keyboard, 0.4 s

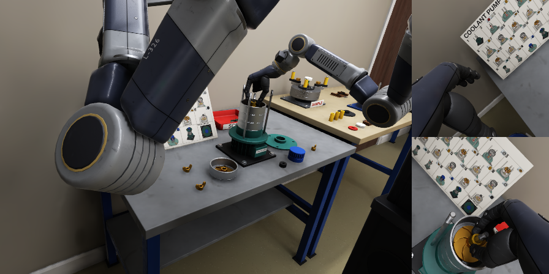R 197 281 907, -6 100 -8, -82 -1 58, 12, tips 15 32 124, 24 60 125, 7 58 125, -10 43 55, -22 42 51. L -162 155 590, 0 100 0, 41 0 -91, 96, tips 15 12 123, 21 -106 124, 4 -106 125, -13 -107 122, -28 -104 102. Base. Camera 491, 4 43 90, 100 -8 0

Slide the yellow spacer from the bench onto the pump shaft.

R> z2 thumb -1 -12 3 index 1 8 2 middle 0 8 3
